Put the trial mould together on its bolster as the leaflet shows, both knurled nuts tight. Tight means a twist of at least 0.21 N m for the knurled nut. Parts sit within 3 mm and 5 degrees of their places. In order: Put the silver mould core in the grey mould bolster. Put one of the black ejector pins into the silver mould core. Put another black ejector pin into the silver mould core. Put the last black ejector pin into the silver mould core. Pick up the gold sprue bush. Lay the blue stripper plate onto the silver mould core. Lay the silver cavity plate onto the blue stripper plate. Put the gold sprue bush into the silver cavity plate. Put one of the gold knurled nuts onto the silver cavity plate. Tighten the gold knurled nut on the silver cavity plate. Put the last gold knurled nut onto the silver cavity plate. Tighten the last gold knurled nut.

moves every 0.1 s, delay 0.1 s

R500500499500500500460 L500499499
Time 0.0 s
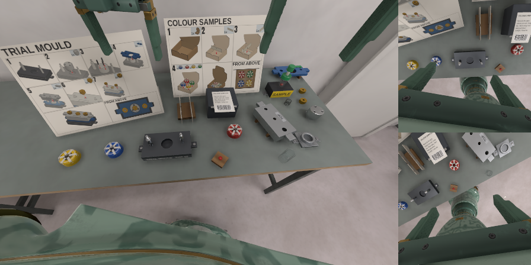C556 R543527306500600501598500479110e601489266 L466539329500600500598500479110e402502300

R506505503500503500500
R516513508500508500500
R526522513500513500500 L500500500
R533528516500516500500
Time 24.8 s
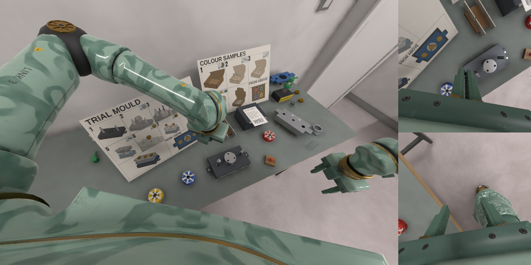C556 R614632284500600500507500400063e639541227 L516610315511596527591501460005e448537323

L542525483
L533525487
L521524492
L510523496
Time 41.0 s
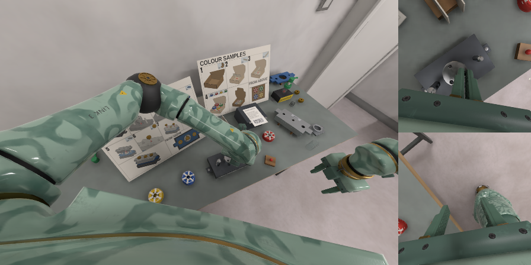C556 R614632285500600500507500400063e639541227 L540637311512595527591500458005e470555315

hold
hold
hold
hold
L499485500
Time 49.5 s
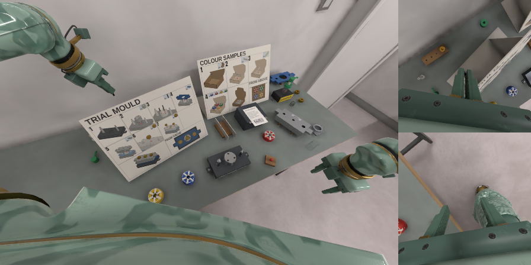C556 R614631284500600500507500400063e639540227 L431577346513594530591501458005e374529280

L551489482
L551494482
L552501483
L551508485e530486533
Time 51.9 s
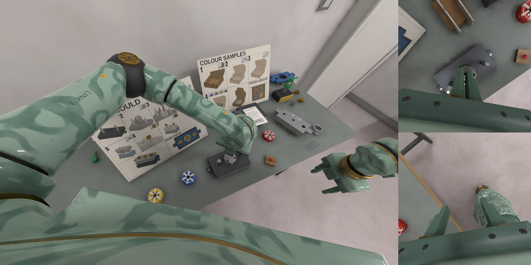C556 R614631284500600500507500400063e639540227 L534627316512596527590501457005e464548319

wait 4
L499500500
hold
hold
L499499500
hold
L500500499
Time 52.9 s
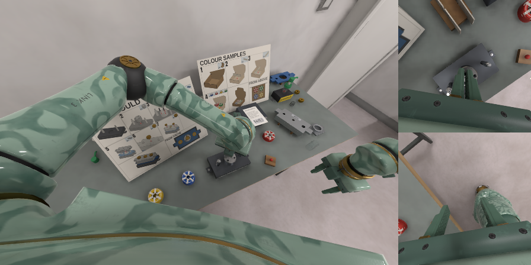C556 R614631284500600500507500400063e639540227 L534628316512595527590501457005e463548319

L500505499
L499509499499500499500
L499508500
L499506500500500500500
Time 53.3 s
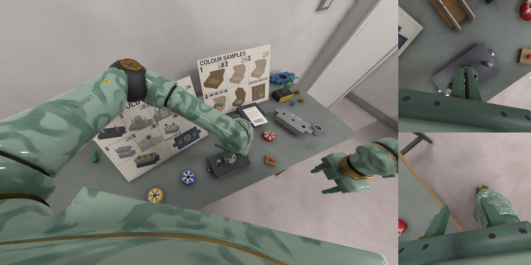C556 R614631284500600500507500400063e639540227 L534631316513596526590500457005e463550319

L500505499
L500505499
L500506500
L499507500
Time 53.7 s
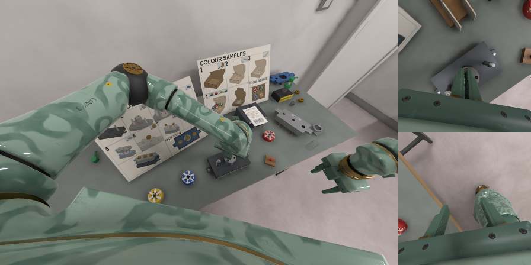C556 R614631284500600500507500400063e639540227 L534633316512596526590500457005e463552318

L499508500
L500508500
hold
hold
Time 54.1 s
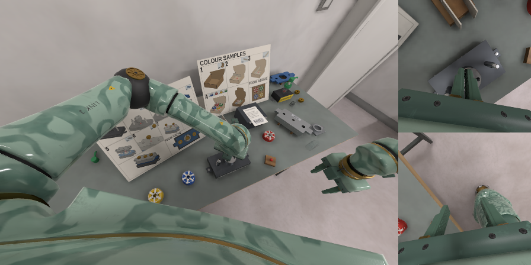C556 R614631284500600500507500400063e639540227 L534636316512596527590500457005e463554318

hold
L499500500500500500513
L499499500
hold
hold
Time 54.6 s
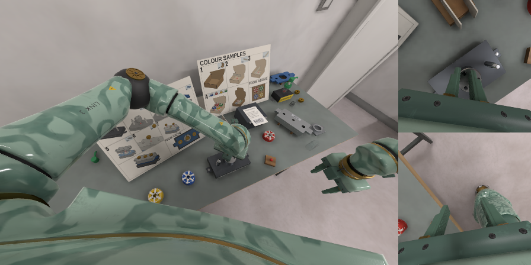C556 R614631284500600500507500400063e639540227 L534636316512596526590500457018e463554318

hold
hold
L499484500
L496469501
L486460504
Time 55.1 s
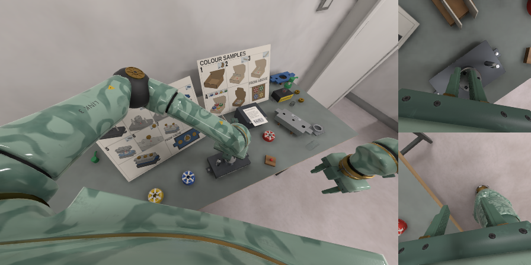C556 R614631284500600500507500400063e639540227 L533631316513596527590500457018e462549319

L475458508
L465460512
L458465514500500500525
L456467515
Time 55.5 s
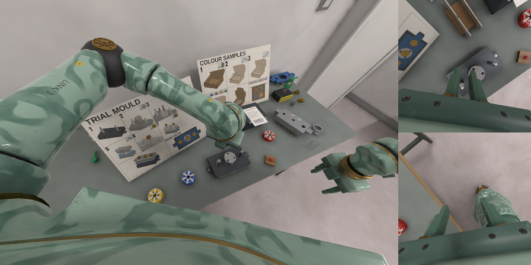C556 R614631284500600500507500400063e639540227 L521614320513595527590500457018e446536323

L456467515
L456467515
L456467515
L456467515
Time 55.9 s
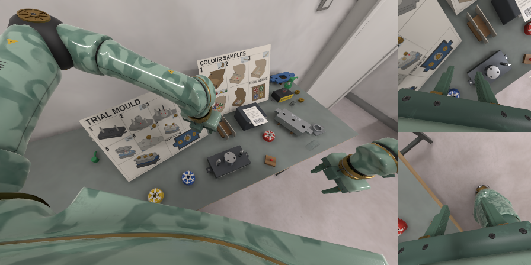C556 R614631284500600500507500400063e639540227 L503600327514595527590499457043e424527320

L456468516
L455471518
L454473520
L454475524
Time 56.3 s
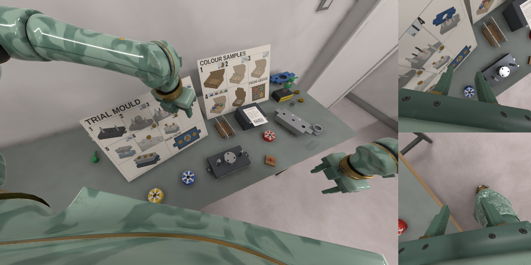C556 R614631284500600500507500400063e639540227 L484587334514595527590499456043e403522311

L454479526
L453483528
L452488529
L451494528
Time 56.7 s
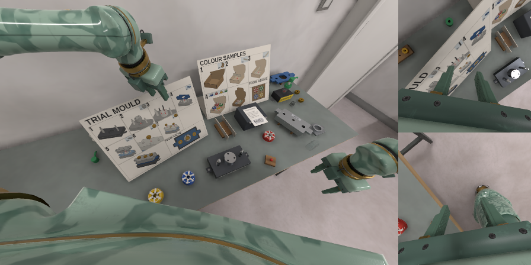C556 R614631284500600500507500400063e639540227 L464578345514595526590499456043e389523300

L451501527501499502500
L452508527
L453514525500500501500
L455522522
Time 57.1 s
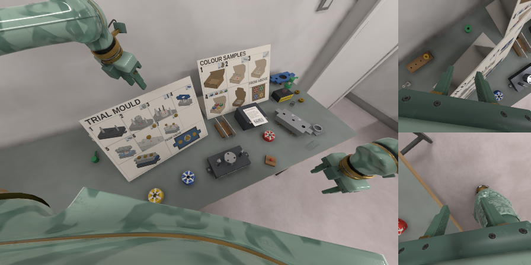C556 R614631284500600500507500400063e639540227 L443580357513596527590500457043e382528294

L458530520
L463538517
L469544513e498512498
L473548510e499512499
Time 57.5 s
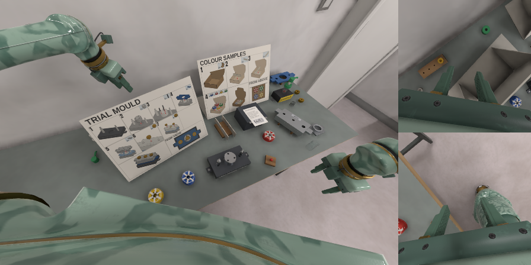C556 R614631284500600500507500400063e639540227 L426594366513596526590500456043e380534291

L474549509e501514501
L475550509e503516503
L476549509e506516506
L477549508e508518508
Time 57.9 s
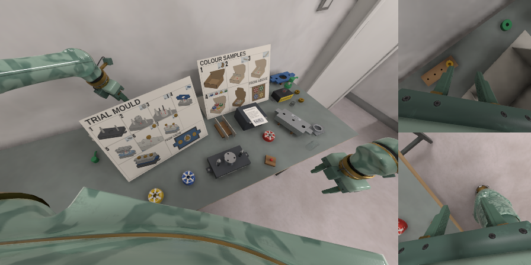C556 R614631284500600500507500400063e639540227 L415615370513596526590500457043e382541293

L479546507501500500500e510519510
L486539504
L494529502
L499516501
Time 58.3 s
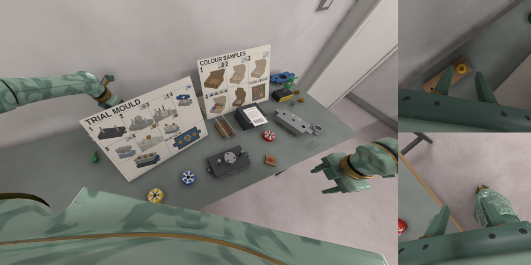C556 R614631284500600500507500400063e639540227 L407634373513596526590500457043e386548297

hold
hold
hold
hold
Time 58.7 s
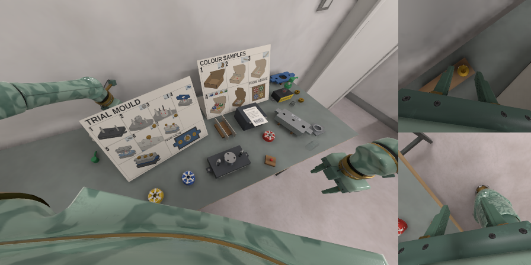C556 R614631284500600500507500400063e639540227 L407636373513595527590500457043e386549297

hold
L501500499
hold
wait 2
L500508500
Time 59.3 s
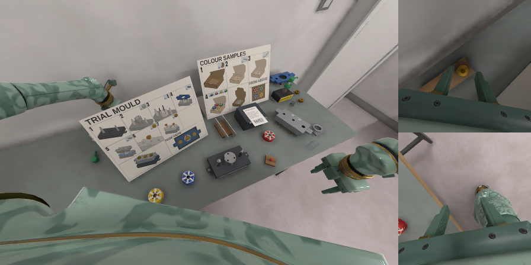C556 R614631284500600500507500400063e639540227 L407636373513595527590500457043e386549297

L499517500
L499519500
L500517500
L500512499
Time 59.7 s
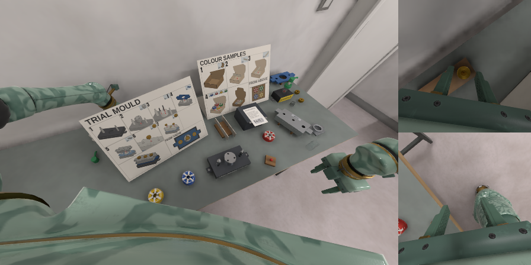C556 R614631284500600500507500400063e639540227 L407644373513596527590500457043e389553298

L500507499
L500504499
hold
hold
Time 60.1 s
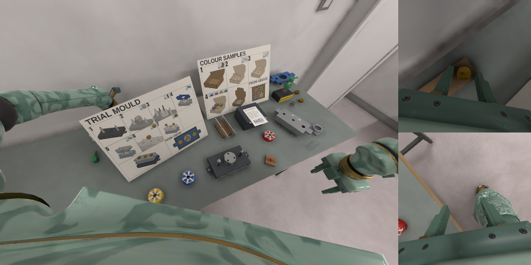C556 R614631284500600500507500400063e639540227 L407646373513596527590500457043e390554299

L500499500500500500460
L499499500500501500460
L500499500500501500472
hold
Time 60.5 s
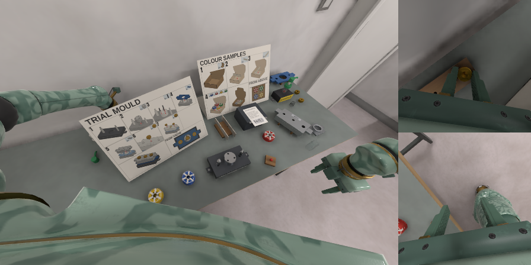C556 R614631284500600500507500400063e639540227 L407646373513596526590500456027e390554299

hold
hold
R512497499501505500539 L500486500
R526493498500510500500 L500472500
R538490496500514500500 L501459499
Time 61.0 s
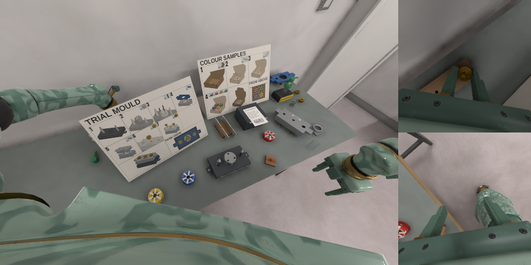C556 R619630284500600500500500400101e640540224 L407640373513595527590500456027e388551297

R545489495500517500500 L503453500e488476492
R547488495500519500500 L507450500500499500500e489476492
R548487496500519500500 L512451500e492479494
R548488495500519499500 L515451500
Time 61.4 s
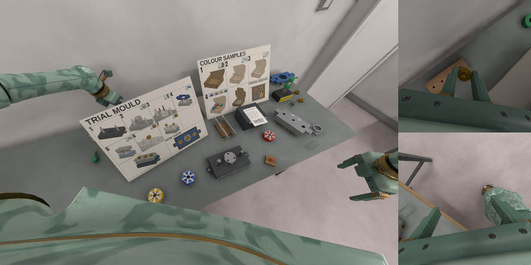C556 R639625282499600500473500404102e640539216 L410620373513595527590500457027e382541294

R548488496500518499500 L516451501
R547488495500518499500 L516452500
R544488496500517499500 L517452501
R535491496500514499500 L518451501
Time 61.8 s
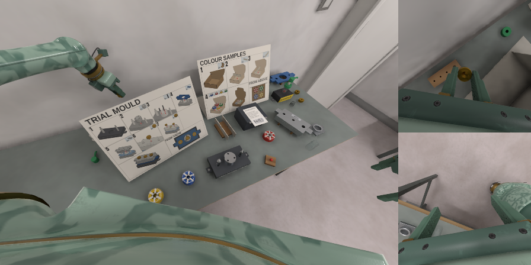C556 R659620280500600500448500415102e639538215 L416599373513595527590501457027e381535293

R525494498500509499500 L518451500
R513497499500505499500 L517453500
L516455500e506482507
L513463500e508483505
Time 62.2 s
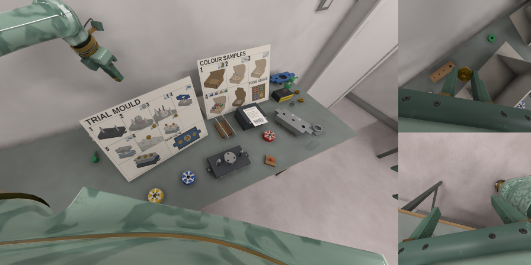C556 R666618279500600500440500420102e639538216 L424579373513595527590500456027e383528294

L509474500
L505487500
R500499500
L500499500
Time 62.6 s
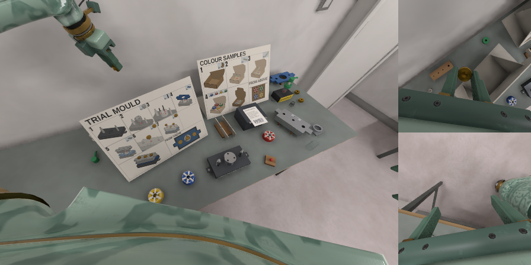C556 R666618279500600500440500420102e640538216 L426572373513595527590500456027e385525296

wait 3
R500500499
hold
R501500500
R501500500
hold
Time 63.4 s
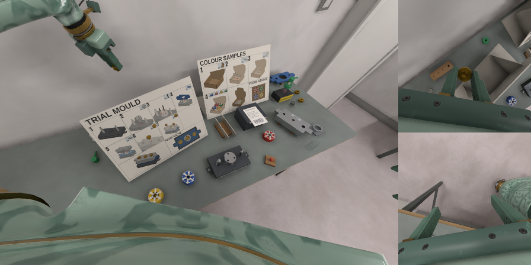C556 R666618279500600500440500420102e639538216 L426572373513595527590500456027e384525296

hold
B500499501
B500496504
B500492508
B500488513
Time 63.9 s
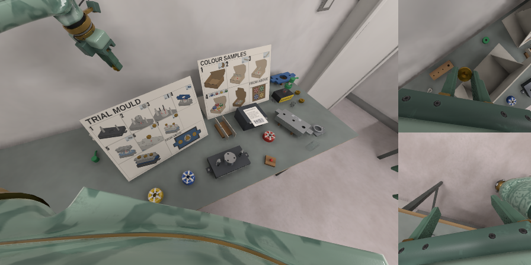C556 R666618279500600500440500420102e640538216 L426572373513595527590500456027e385525296

B500483518
B501479522
B501475526
B501470530
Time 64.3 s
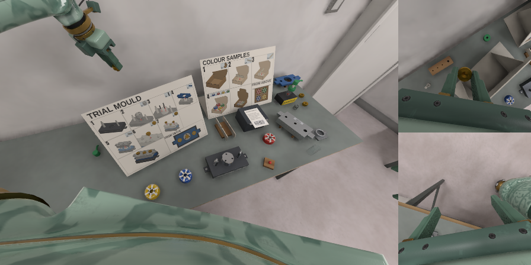C556 R666618279500600500440500420102e640538216 L426572373513595527590500456027e385525296

B501466534
B501463538
B501460542
B502457545
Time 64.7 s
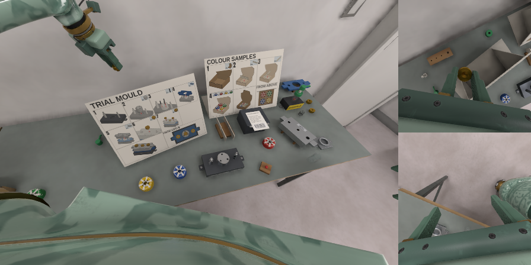C556 R666618279500600500440500420102e640538216 L426572373513595527590500456027e385525296

B502454548
B502451550
B502449552
B503447555
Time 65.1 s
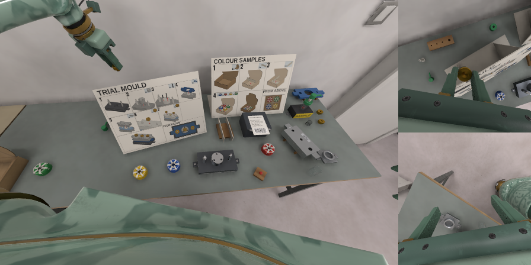C556 R666618280500600500440500420102e640538216 L426572373513595527590500456027e385525296

B503445557
B503444558
B503443559
B503442559
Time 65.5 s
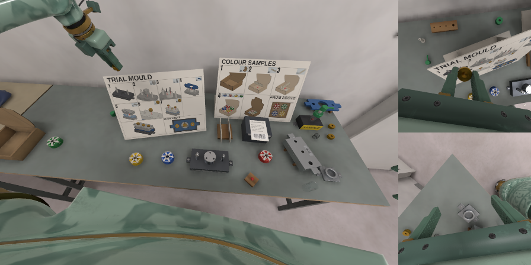C556 R666618280500600500440500420102e640538216 L426572373513595527590500456027e385525296

B503442560
B503442560
B503442560
B503443559
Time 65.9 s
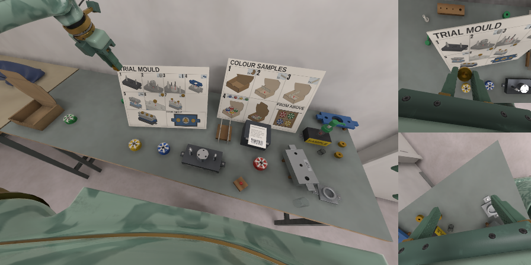C556 R666618280500600500440500420102e640538216 L426572373513595527590500456027e385525296

B503444558
B503445556
B503447555
B503449553
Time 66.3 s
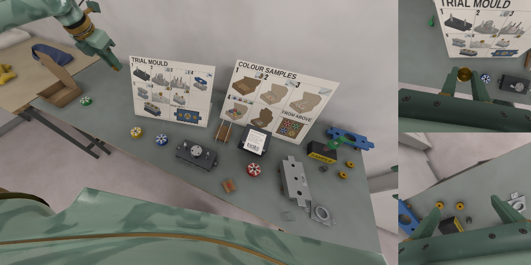C556 R666618280500600500440500420102e639538216 L426572373513595527590500456027e384525296

B502451550
B502454548
B502457545
B502460541
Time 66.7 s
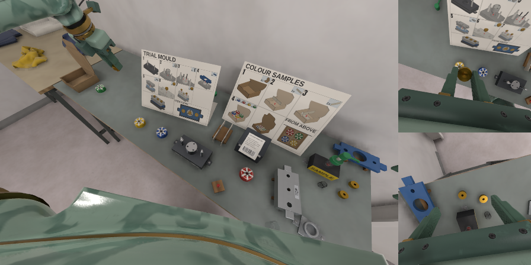C556 R666618280500600500440500420102e639538217 L426572373513595527590500456027e384525296

B501463538
B501466535
B501470531
B501475526
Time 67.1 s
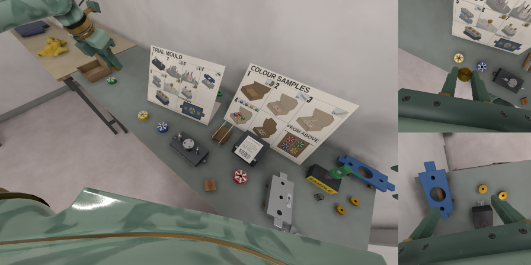C556 R666618280500600500440500420102e639538217 L426572373513595527590500456027e384525296

B500479522
B500482518
B500487513
B500492509
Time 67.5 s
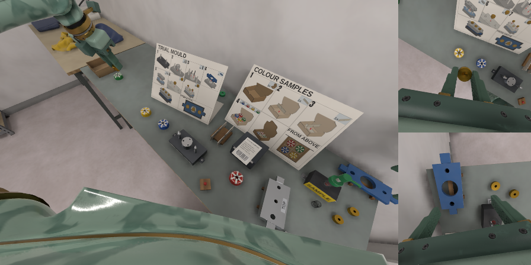C556 R666619280500600500440500420102e639538216 L426572373513595527590500456027e384525296

B500496504
hold
hold
hold
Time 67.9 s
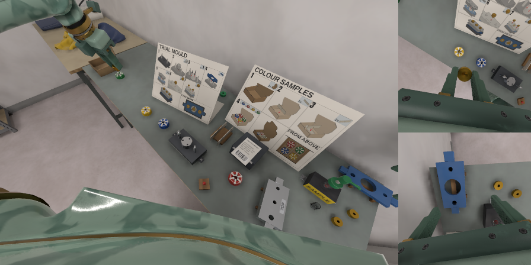C556 R666618279500600500440500420102e640538216 L426572373513595527590500456027e385525296

R507512502500504500500
R513524505500509500500
R518533507500511500500
R518535507500512500500
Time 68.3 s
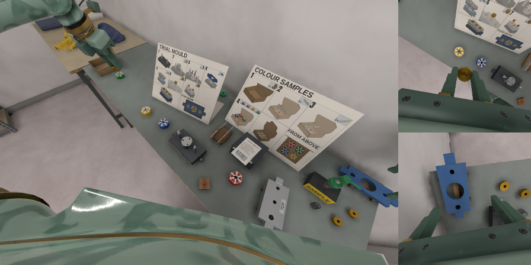C556 R671627281500600500432500426102e639541224 L426572373513595527590500456027e385525296

R512531504
R505524500501503499500
R501513499
hold
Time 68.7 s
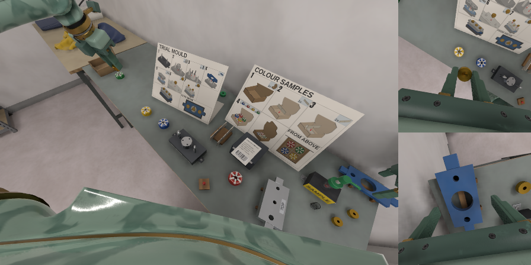C556 R674638282500600500427500431102e638545231 L426572373513595527590500456027e384525296

R500500500500500500500
hold
hold
R500508504
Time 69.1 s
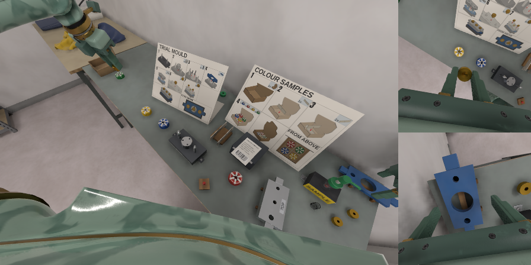C556 R674638282500600500427500431102e638545231 L426572373513595527590500456027e384525296

R501516507
R501519506
R501517502
R500512500
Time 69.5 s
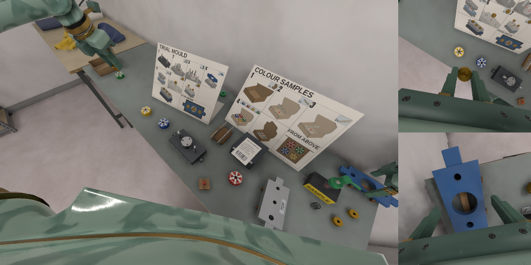C556 R674646285500600500427500432102e636551237 L426572373513596527590500456027e384525295

R500508500
hold
hold
hold
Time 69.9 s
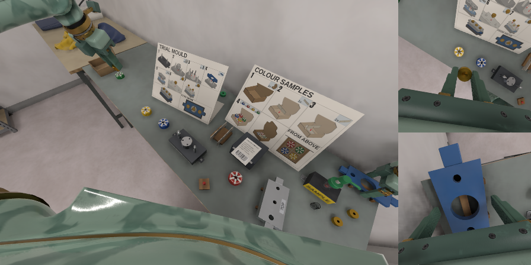C556 R674648285500600500427500431102e636552239 L426572373513595527590500456027e384525296

R500500499500500500460
R500500499500500500460
R500500500500500500460
R500499500500500500490
R500499500500500500490
